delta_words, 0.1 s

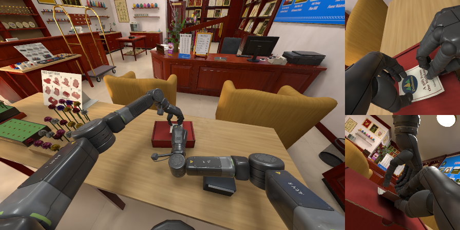R 22 498 442, 5 64 76, 5 -77 64, 0, tips 16 41 125, 21 49 125, 2 50 125, -13 47 122, -27 49 109. L 15 491 504, 0 100 0, -99 0 -17, 31, tips 15 -24 124, 21 -70 125, 4 -70 125, -12 -70 122, -27 -72 109. Base. Head 2 38. Camera 1400, 0 64 77, 100 0 0

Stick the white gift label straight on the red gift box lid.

R up 1t506533483i497478489m504487492r500501500l499500500 L right 5 down 11 tipaway 0 open 1t500500500i500500500m500500500l500500500 B500500500
